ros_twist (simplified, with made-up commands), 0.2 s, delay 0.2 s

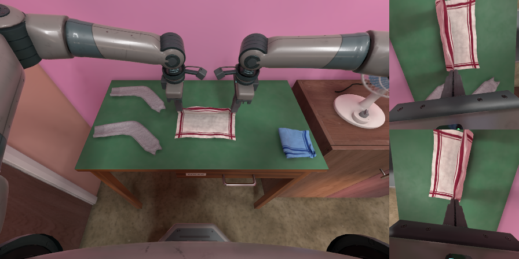R 595 -156 195, 14 0 -99, 99 -3 14, 2. L 602 61 194, 14 -1 -99, -99 4 -14, 2. Base. Head 0 54. Camera 128 0 709, 58 0 -82, 0 -100 0

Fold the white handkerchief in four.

right_twist: {linear: {x: -0.070, y: 0.001, z: -0.096}, angular: {x: 0.00, y: -0.11, z: 0.00}}
right_gripper: {position: 0.003}
left_twist: {linear: {x: -0.070, y: 0.006, z: -0.099}, angular: {x: -0.02, y: -0.16, z: 0.00}}
left_gripper: {position: 0.002}
cmd_vel: {linear: {x: 0.000, y: 0.000}, angular: {z: 0.00}}
head: {pan: 0.00, tilt: 0.00}
